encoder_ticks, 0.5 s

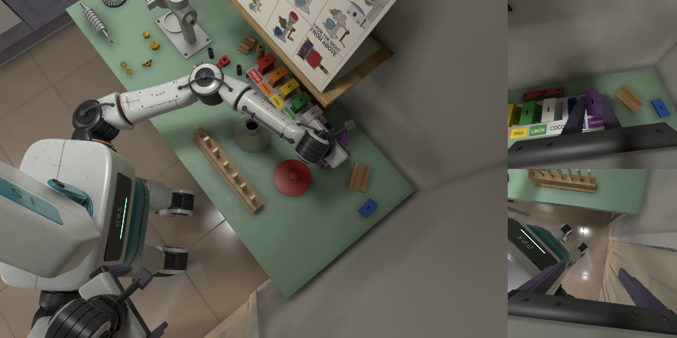R joints -11 141 64 107 154 -103 22, 250 -170 328, 0 0 -100, 64 -77 0, 128. L joints 100 22 -93 57 63 -87 76, 707 276 129, 44 37 -82, 65 -76 0, 31. Torso joints 291. Camera 474 -51 1063, -1 23 -97, 100 6 0
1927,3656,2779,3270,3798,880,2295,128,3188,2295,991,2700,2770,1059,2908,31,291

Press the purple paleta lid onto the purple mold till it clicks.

1928,3656,2779,3270,3798,880,2295,128,3168,2300,989,2711,2759,1072,2923,22,291
